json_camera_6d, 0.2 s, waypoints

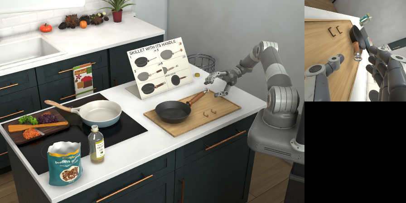R 363 -79 2360, -77 51 -38, -49 -86 -15, 67, tips 0 -43 177, 30 44 180, 0 48 180, -30 44 180. Base. Camera 2099, 0 -87 -49
{"arm": {"position": [0.363, -0.079, 2.360], "rotation": [0.401, -0.065, -0.914, -0.492, -0.857, -0.155], "gripper": 0.067, "thumb": [0.000, -0.043, 0.177], "index": [0.030, 0.044, 0.180], "middle": [0.000, 0.048, 0.180], "ring": [-0.030, 0.044, 0.180]}, "base": [0.000, 0.000, 0.000]}

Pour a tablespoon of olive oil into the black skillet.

{"arm": {"position": [0.377, -0.102, 2.358], "rotation": [0.406, -0.061, -0.912, -0.490, -0.857, -0.161], "gripper": 0.095, "thumb": [0.000, -0.061, 0.176], "index": [0.030, 0.058, 0.178], "middle": [0.000, 0.058, 0.179], "ring": [-0.030, 0.058, 0.178]}, "base": [0.000, 0.000, -0.001]}
